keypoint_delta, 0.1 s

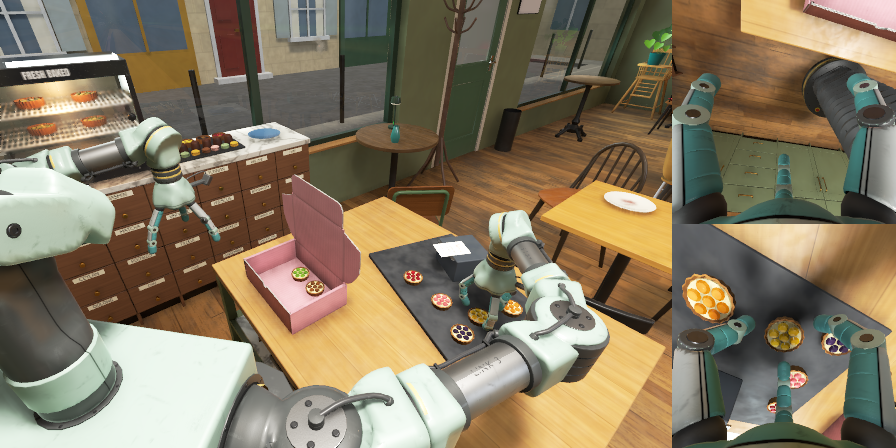R 362 635 594, 0 100 1, -96 0 -29, 74, tips 0 -45 146, 40 23 147, -39 22 146. L -378 477 703, 0 100 0, 98 0 -17, 142, tips 0 82 147, 71 -41 147, -71 -41 147. Base. Camera 687, 0 54 84, 100 0 0

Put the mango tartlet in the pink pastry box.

R496514502493500498507500502t500503500i496498500m503499500 L500500500500500500500500500
